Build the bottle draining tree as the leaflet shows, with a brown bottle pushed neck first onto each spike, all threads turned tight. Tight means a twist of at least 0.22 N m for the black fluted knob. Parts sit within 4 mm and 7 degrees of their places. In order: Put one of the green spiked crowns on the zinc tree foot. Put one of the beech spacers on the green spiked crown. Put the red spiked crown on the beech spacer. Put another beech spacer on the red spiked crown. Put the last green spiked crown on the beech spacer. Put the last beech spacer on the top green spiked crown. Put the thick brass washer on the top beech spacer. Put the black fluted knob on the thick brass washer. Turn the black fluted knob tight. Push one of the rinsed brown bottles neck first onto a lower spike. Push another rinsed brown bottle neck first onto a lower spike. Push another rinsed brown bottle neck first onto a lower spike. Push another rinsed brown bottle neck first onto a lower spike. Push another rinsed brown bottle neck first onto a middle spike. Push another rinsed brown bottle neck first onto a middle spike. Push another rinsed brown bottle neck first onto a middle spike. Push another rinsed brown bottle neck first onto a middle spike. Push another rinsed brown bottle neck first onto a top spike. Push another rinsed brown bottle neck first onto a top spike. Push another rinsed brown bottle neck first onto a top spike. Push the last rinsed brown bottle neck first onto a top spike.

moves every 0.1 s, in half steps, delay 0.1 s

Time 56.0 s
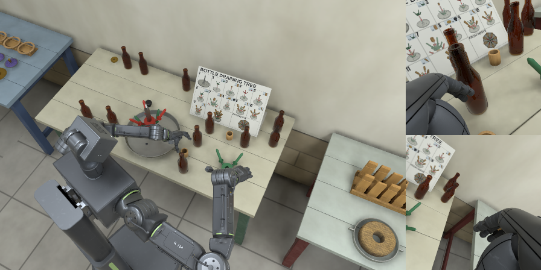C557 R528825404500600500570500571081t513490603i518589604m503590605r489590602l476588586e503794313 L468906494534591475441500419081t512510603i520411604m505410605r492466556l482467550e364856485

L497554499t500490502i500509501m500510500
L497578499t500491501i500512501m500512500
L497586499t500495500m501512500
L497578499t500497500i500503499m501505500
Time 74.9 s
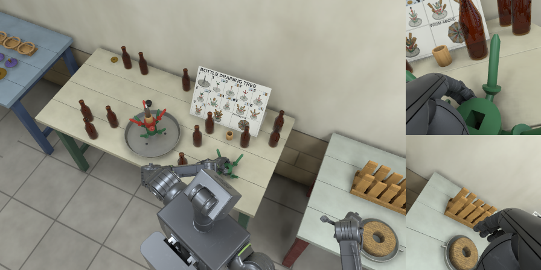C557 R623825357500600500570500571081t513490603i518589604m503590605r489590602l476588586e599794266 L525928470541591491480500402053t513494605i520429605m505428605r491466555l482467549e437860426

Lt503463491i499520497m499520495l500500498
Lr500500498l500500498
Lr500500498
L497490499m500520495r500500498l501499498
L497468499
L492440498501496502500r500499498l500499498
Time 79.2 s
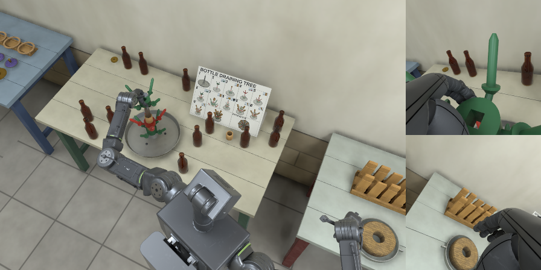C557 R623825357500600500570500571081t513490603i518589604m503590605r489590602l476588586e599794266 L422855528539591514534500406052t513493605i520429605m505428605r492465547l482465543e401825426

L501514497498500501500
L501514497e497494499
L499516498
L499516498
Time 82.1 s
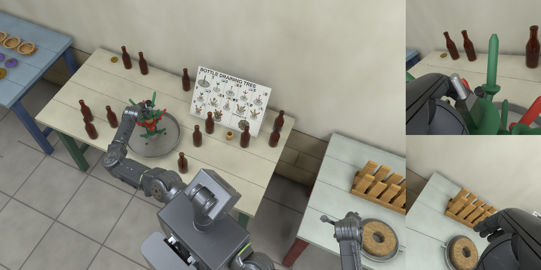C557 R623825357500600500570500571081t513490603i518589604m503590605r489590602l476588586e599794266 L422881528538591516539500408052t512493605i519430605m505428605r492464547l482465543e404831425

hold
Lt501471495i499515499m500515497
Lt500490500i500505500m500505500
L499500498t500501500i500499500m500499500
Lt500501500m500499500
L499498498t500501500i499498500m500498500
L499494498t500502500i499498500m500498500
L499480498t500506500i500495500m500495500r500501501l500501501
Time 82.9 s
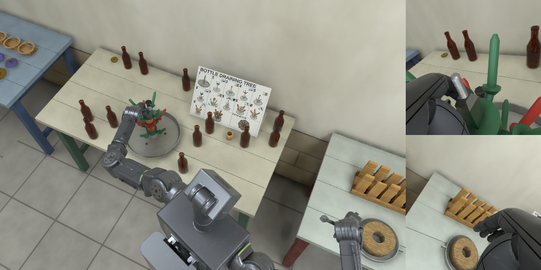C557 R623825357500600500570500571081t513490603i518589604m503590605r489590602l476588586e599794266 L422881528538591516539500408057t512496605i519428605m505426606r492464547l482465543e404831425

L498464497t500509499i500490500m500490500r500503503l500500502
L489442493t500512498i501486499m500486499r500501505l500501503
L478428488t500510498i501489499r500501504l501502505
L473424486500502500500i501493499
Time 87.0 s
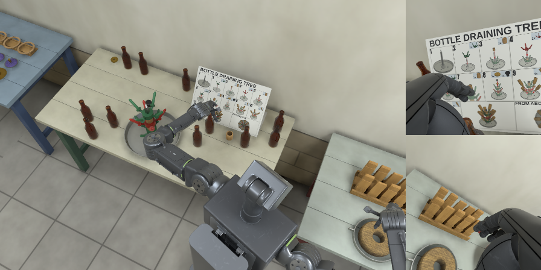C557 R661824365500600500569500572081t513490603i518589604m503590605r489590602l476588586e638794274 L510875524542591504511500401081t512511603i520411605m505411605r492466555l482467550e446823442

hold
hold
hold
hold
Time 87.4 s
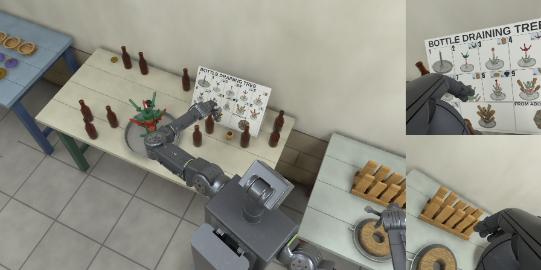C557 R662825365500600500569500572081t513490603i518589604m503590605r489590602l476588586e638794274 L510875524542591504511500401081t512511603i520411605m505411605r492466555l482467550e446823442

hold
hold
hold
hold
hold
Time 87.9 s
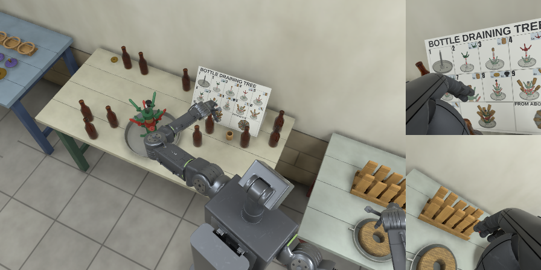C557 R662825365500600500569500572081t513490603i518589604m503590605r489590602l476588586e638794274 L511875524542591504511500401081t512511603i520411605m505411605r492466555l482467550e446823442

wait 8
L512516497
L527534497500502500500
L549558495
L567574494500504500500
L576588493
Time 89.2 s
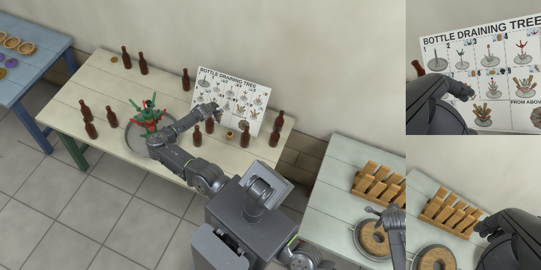C557 R662825365500600500569500572081t513490603i518589604m503590605r489590602l476588586e638794274 L514879524542591504510500401081t512511603i520411605m505411605r492466555l482467550e449826443

L573596492502504499500
L561600492
L550598493
L533582493500502500500
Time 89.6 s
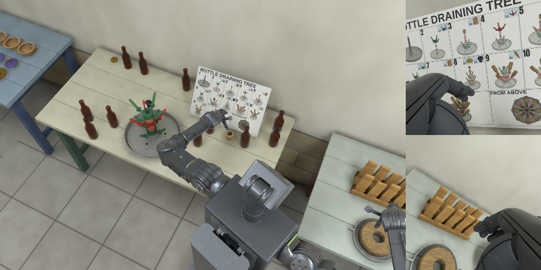C557 R662825365500600500569500572081t513490603i518589604m503590605r489590602l476588586e638794274 L525894523542591503508500400081t512511603i520411605m505411605r492466555l482467550e459841443

L521560496
L510536496
hold
L501508497
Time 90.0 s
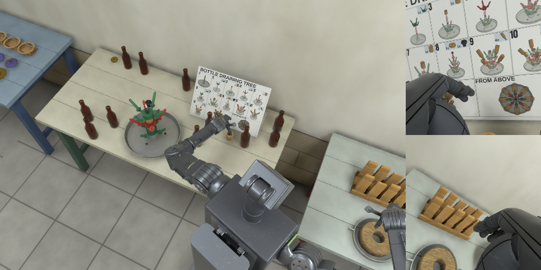C557 R662825365500600500569500572081t513490603i518589604m503590605r489590602l476588586e638794274 L530905522542591503507500400081t512511603i520411605m505411605r492466555l482467550e466848442

hold
hold
hold
L500526500t500496501i500501500m500501500
L500554500t500487502i500507501m500507500
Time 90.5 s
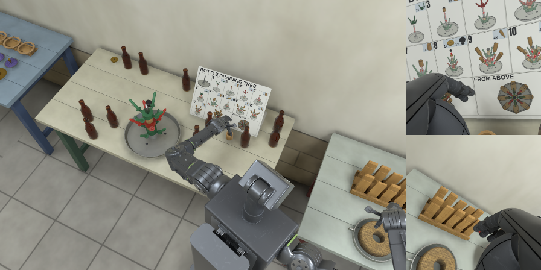C557 R662825365500600500569500572081t513490603i518589604m503590605r489590602l476588586e638794274 L531906522542591503508500400081t512511603i520411605m505411605r492466555l482467550e466848442

L500578500t500484502i500512501m500512500
L500584500t500492501m500512500
L499578498t500496500m500506500
L499564498t500497500i500499499m500505500
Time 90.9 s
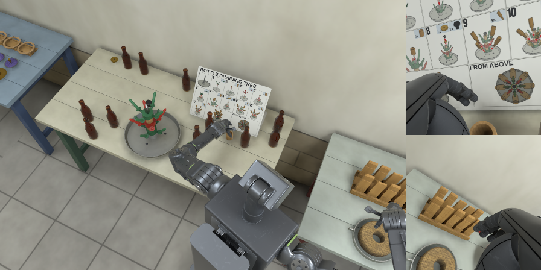C557 R662825365500600500569500572081t513490603i518589604m503590605r489590602l476588586e638794274 L531916522542591503507499400063t512498605i520424607m505421605r492466555l482467550e471852441

L499546498i500502499
L499530498t501492500i500502500m500504500
Lt500499500i500500499m500501500
Lt500496500i500503500m500503500
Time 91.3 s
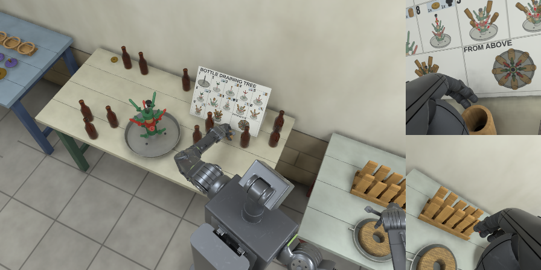C557 R662825365500600500569500572081t513490603i518589604m503590605r489590602l476588586e638794274 L531925522542591503507500400056t512494605i520426605m505426605r492466555l482467550e476855440

Lt500503500i500501500m500499500
Lm500499500
Lm500499500
hold
Lt500495500i500506500m500506500
L500504500t500489500i500511500m500511500
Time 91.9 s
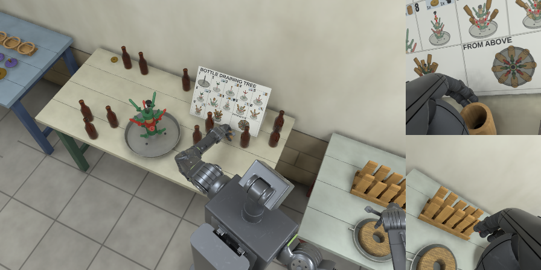C557 R662825365500600500569500572081t513490603i518589604m503590605r489590602l476588586e638794274 L531926522542591503508500400056t513495605i520427605m505426605r492466555l482467550e477855440

Li500512500m500512500
Lt500490500i500512500m500512500
Lt500490500i500511500m500511500
L499502498t500500499i500501500m500501500
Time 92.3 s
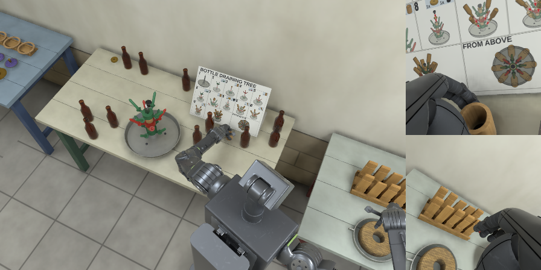C557 R662825365500600500569500572081t513490603i518589604m503590605r489590602l476588586e638794274 L531926522542591503508500400034t513485605i520439606m505439606r492466555l482467550e477855440

Lt500492498i499501499m500502498r500500499l500500499
Lt501484496i499503498m500504497r500500498l500500498
Lt501481496i499507498m500507497r500500497l501500498
Lt501483496m500508497l501500498
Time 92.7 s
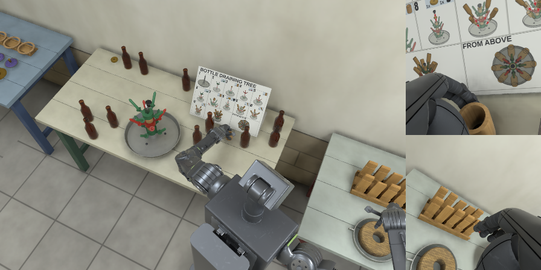C557 R662825365500600500569500572081t513490603i518589604m503590605r489590602l476588586e638794274 L531926522542591503508500400032t513483604i520440605m505438605r492466554l482467549e477856440

Lt501483496i499509498m500511497r500500498l501499498
Lr500500498
L500498500r500500498l500500498
L500478500r500500498l500500498
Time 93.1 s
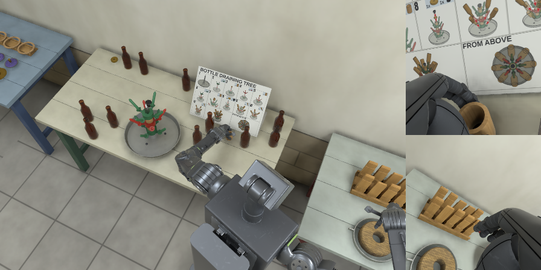C557 R662825365500600500569500572081t513490603i518589604m503590605r489590602l476588586e638794274 L531926522542591503508500400030t513483604i520441605m505439605r492466551l483466546e477856440

L497456499
L490426495502498499500r500500498l500500498
L482404486502496499500e427462496
L464384476502492499500
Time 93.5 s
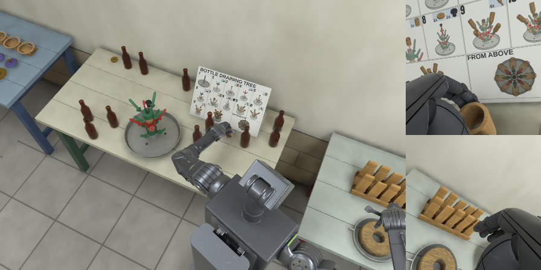C557 R662825365500600500569500572081t513490603i518589604m503590605r489590602l476588586e638794274 L530918522542591504508500400030t513483604i520441605m505439605r492466549l482466544e473854440

L447374465499486498500r500499499l500499499
L431368458499482498500
L421368457499480498500
L413372463500480500500
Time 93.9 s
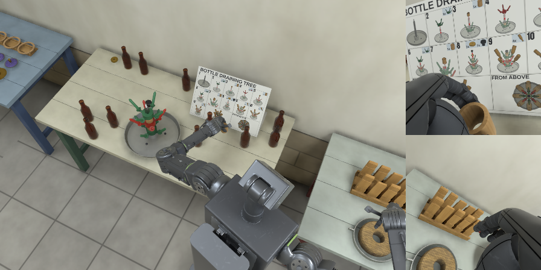C557 R662825365500600500569500572081t513490603i518589604m503590605r489590602l476588586e638794274 L521897517542590508517501401030t513483604i520441605m505439605r492466548l482466543e457845437

L405378472500480500500r499499499
L393388487498478501500
L381396499499476503500
L370404511498474504500
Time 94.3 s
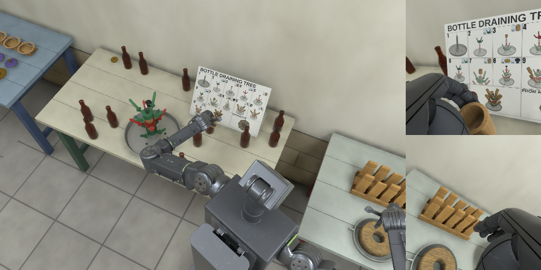C557 R662825365500600500569500572081t513490603i518589604m503590605r489590602l476588586e638794274 L505877513541590513529501404030t513483604i520441605m505439605r491465547l482465543e442832431

L364412517498474504500
L360418522498472504500
L356424522499474506500
L352432524499474503500
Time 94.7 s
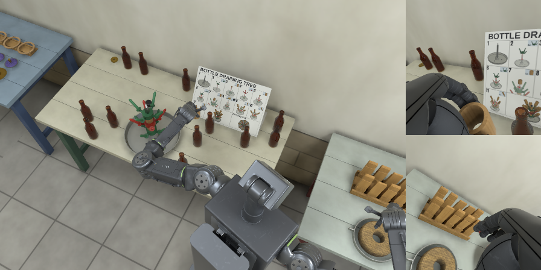C557 R662825365500600500569500572081t513490603i518589604m503590605r489590602l476588586e638794274 L483862516537591518542500409030t513483604i520441605m505439605r491465547l482465543e436830423

L348440525499476503500e487488482
L344450527499476503500e489484490
L343456528499478503500e492482498
L341464529498478501500e495480508
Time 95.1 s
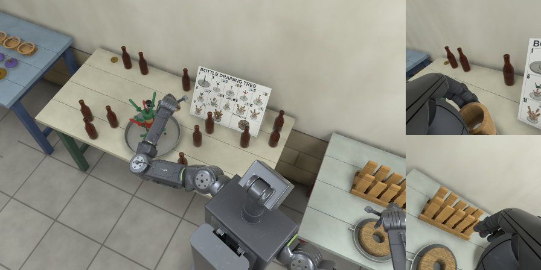C557 R662825365500600500569500572081t513490603i518589604m503590605r489590602l476588586e638795274 L458852521534592522554501416030t513483604i520441605m505439605r491465547l482465543e434828420

L343470528500480500500
L353476526500482500500
L370482522501484502500
L399498516501488502500
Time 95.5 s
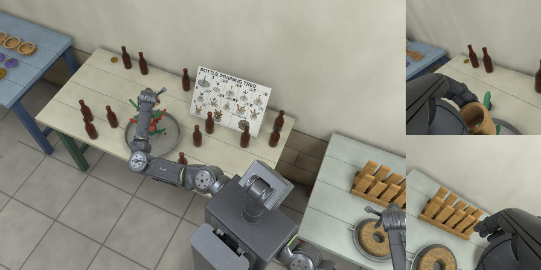C557 R662825365500600500569500572081t513490603i518589604m503590605r489590602l476588586e638795274 L434847526532592525562500422030t513483604i520441605m505439605r491465547l482465543e434825422

L428514512501490502500
L455528507
L474534504
L488526500
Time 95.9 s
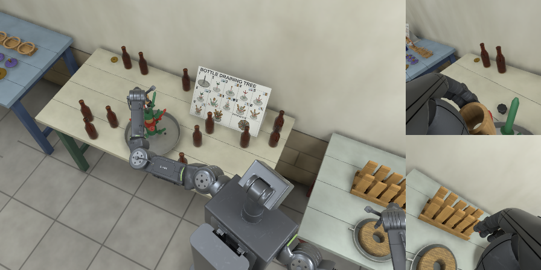C557 R662825365500600500569500572081t513490603i518589604m503590605r489590602l476588586e638795274 L422849528530592526566500425030t513483604i520441605m505439605r491465547l482465543e435824425

L494516499
hold
hold
hold
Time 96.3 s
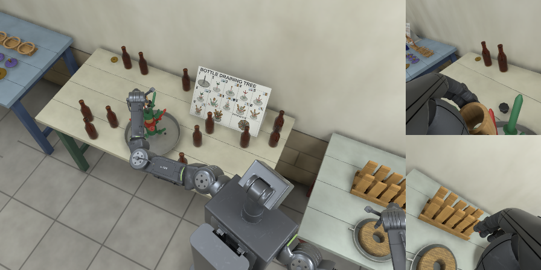C557 R662825365500600500569500572081t513490603i518589604m503590605r489590602l476588586e638794274 L421851528530592527566500425030t513483604i520441605m505439605r491465547l482465543e435824425

hold
L500506500497500502500
L502510499494500506500
L503514501494500506500
L502516499
L500516500
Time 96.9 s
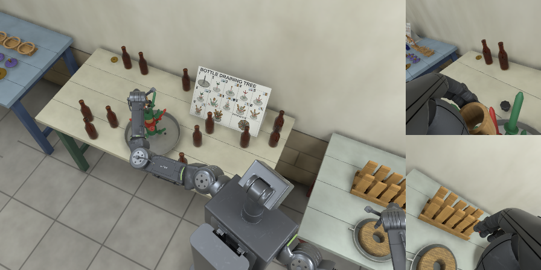C557 R662825365500600500569500572081t513490603i518589604m503590605r489590602l476588586e638794274 L421853528528593524566500425030t513483604i520441605m505439605r491465547l482465543e435824425

L499516498
L500516500
L500516500e499496498
L500516500
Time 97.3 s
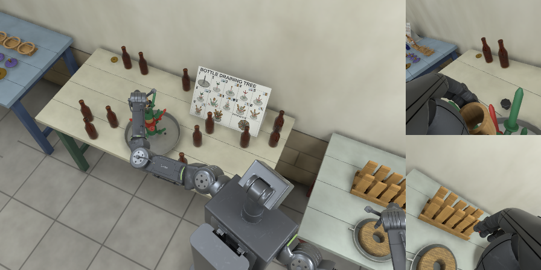C557 R662825365500600500569500572081t513490603i518589604m503590605r489590602l476588586e638794274 L421855528527593524566500425030t513483604i520441605m505439605r491465547l482465543e435824426

L499516498
L501516497
L501516497
L502516499t500483496r500499500
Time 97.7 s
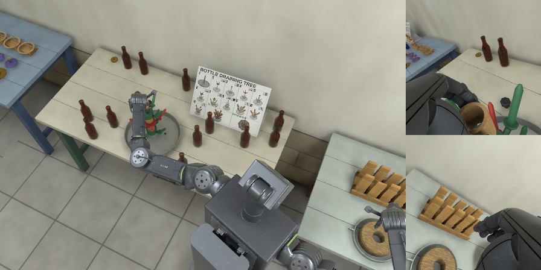C557 R662825365500600500569500572081t513490603i518589604m503590605r489590602l476588586e638794274 L421858528527593524566500425030t513483604i520441605m505439605r491465547l482465543e435824425

L500516500
L499516498
L499516498
L499516498
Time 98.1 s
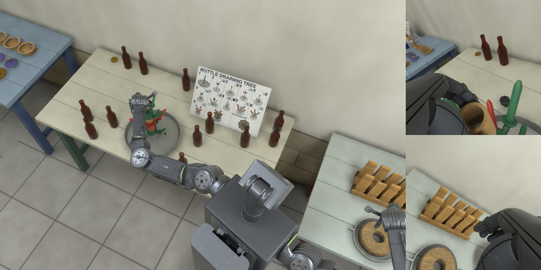C557 R662825365500600500569500572081t513490603i518589604m503590605r489590602l476588586e638794274 L421860528527593524566500425030t513483604i520441605m505439605r491464547l482465543e436825425

L499516498
L500516500
L500516500
hold
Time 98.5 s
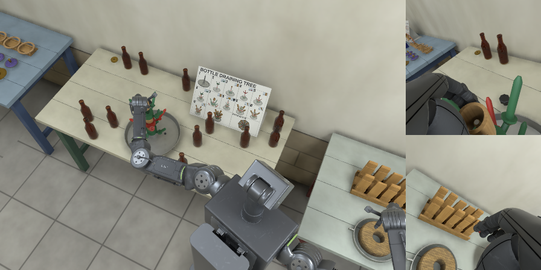C557 R662825365500600500569500572081t513490603i518589604m503590605r489590602l476588586e638794274 L421863528527593524566500425030t513483604i520441605m505439605r491464547l482465543e436826425

L501508497
hold
hold
hold
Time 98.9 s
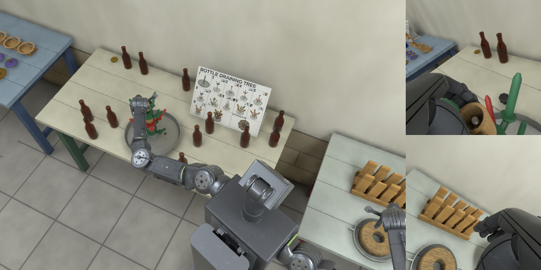C557 R662825365500600500569500572081t513490603i518589604m503590605r489590602l476588586e638794274 L421864528527593524566500425030t513483604i520441605m505439605r491464547l482465543e436826425

L500520500
L500536500
L499544498
L499540498
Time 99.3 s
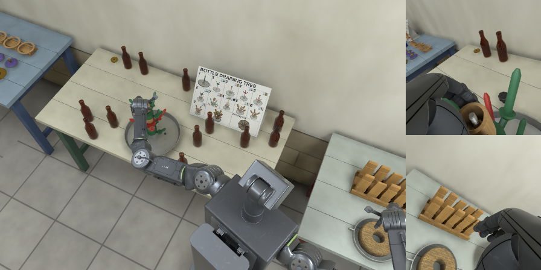C557 R662825365500600500569500572081t513490603i518589604m503590605r489590602l476588586e638794274 L422867528527593524566500425030t513483604i520441605m505439605r491464547l482465543e436827425

L499526498
hold
hold
hold
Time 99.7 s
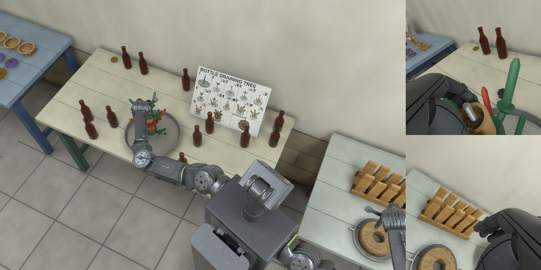C557 R662825365500600500569500572081t513490603i518589604m503590605r489590602l476588586e638794274 L422871528527593524566500425030t513483604i520441605m506439605r491464547l482465543e437828425

hold
Lt500491498i499504499m500505498
Lt499500500i500501500m500501500
L499498498t500501500i500499500m500499500
Lt500501500i500498500m500498500
L500498500t500501500i500497500m500497500
L500494500t500502500i500497500m500497500
L500482500t500508500i500491500m500492500r500500501l500500502
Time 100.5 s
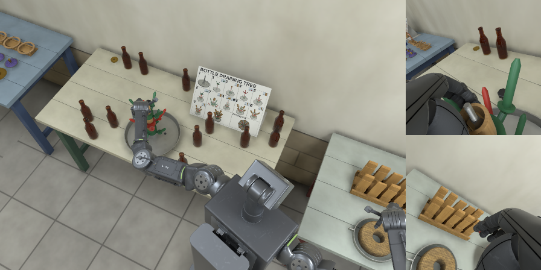C557 R662825365500600500569500572081t513490603i518589604m503590605r489590602l476588586e638794274 L421871528527593524566500425035t513486604i521439605m506437605r491464547l482465543e437828425

L499468498t500513500i500486500m500487500r500502505l500501503
L492454491t500516500i499482500m500483500r500501504l501502503
L482448483t500517499i499481500m500482500l500501504e484482486
L469454470t500513499i499486499m500486500r500500502
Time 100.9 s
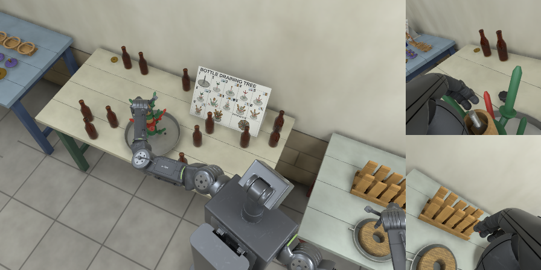C557 R662825365500600500569500572081t513490603i518589604m503590605r489590602l476588586e638794274 L421866528527593524566500425060t513497605i521425605m506424605r492466551l482466546e436827425

L457466458498504501500t500508499e486502471
L451484444497512502500i500498499r500500502l500500501e492520465
L447502430494522506500r500500502l501500501
L440516412495532508500
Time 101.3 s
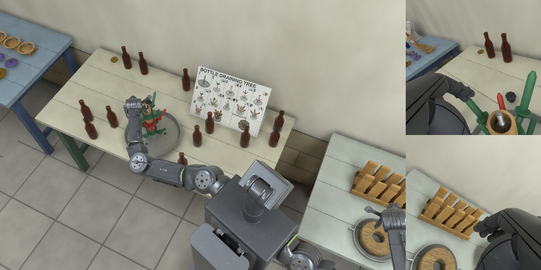C557 R662825365500600500569500572081t513490603i518589604m503590605r489590602l476588586e638795274 L415860522527594523565500424081t513510603i520413605m506411605r492466553l481467548e434827420

L432524399496538512500l501500501
L431526394499540513500r500500501e496530437
L437524403501536513500e501530445
L453520425504528510500r500501501
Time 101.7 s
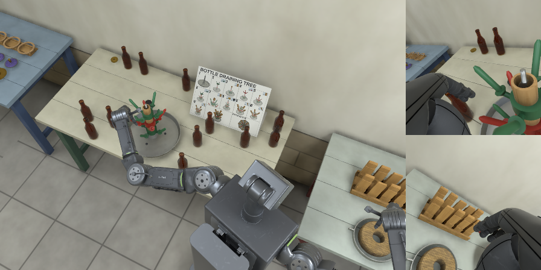C557 R662824365500600500569500572081t513490603i518589604m503590605r489590602l476588586e638795274 L405863506525596515549501413081t513510603i520414605m506411605r492466554l482467549e432831411

L468516449503520508500
L482510471
hold
hold
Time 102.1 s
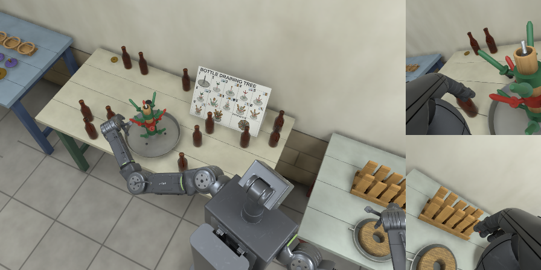C557 R662825365500600500569500572081t513490603i518589604m503590605r489590602l476588586e638794274 L398865496523596514536505407081t513510603i520414605m506411605r492466555l482467550e433835405

L499502498
hold
hold
B500501500
B498503499
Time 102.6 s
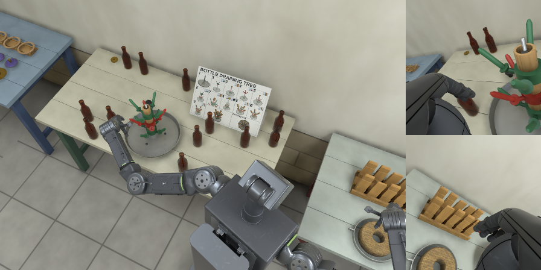C557 R662825365500600500569500572081t513490603i518589604m503590605r489590602l476588586e638794274 L398865495522597513536505407081t513510603i520414605m506411605r492466555l482467550e433835405

B496507497
B493511496
B491515494
B489519493
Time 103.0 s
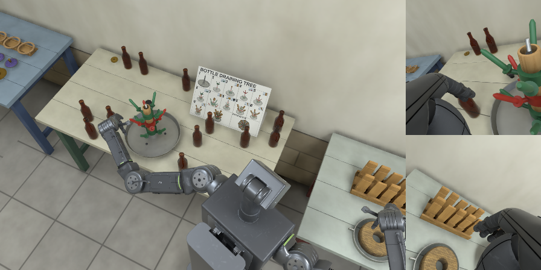C557 R658825365500600500570500571081t513490603i518589604m503590605r489590602l476588586e635794274 L395865498522597513535505406081t513510603i520414605m506411605r492466555l482467550e430834406

B488523492
B486526490
B484529489
B481533488
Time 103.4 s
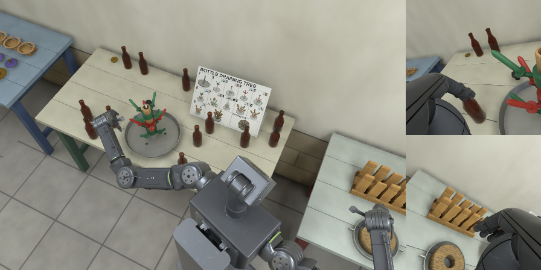C557 R647825364500600500572500569081t513490603i518589604m503590605r489590602l476588586e623794274 L388865504523597513532505405081t513510603i520414605m506411605r492466555l482467550e421834411

B479536486
B478539485
B477542484
B475546483
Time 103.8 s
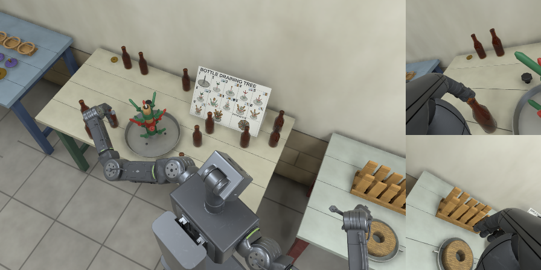C557 R630825364500600500575500566081t513490603i518589604m503590605r489590602l476588586e603794275 L377865514523597512528505404081t513510603i520414605m506411605r492466555l482467550e407834420

B473548482
B472551481
B470553480
B469556480
